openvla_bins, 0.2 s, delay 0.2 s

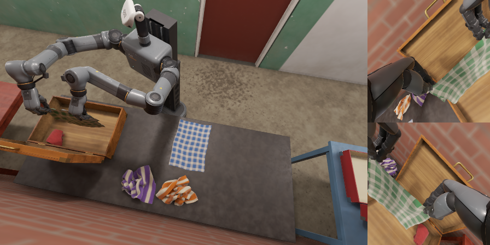R -715 -65 904, -3 40 92, 7 91 -40, 0, tips 16 38 124, 24 50 125, 6 52 126, -13 48 121. L -522 -41 900, -3 38 92, 28 -88 38, 0, tips 13 -41 123, 24 -49 124, 6 -52 125, -13 -47 121. Base. Camera 1999, 3 -39 -92

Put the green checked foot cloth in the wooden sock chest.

129 129 128 128 128 128 0 128 128 128 128 128 128 128 128 128 128 128 128 128 129 128 128 128 128 0 128 128 128 128 128 128 128 128 128 128 128 128 130 128 126
